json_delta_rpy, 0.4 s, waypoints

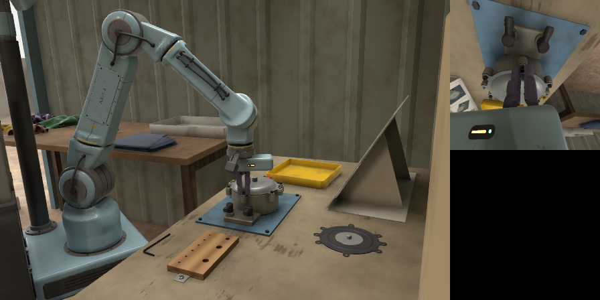R 382 -269 84, 0 0 -100, -81 58 0, 7. Base. Camera -103 -985 405, 51 83 -24, 85 -53 -4

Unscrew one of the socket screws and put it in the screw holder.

{"arm": {"position": {"x": -2.2, "y": -0.9, "z": 1.0}, "rotation": {"roll": 0.2, "pitch": 0.0, "yaw": 0.1}, "grip": 0.30}}
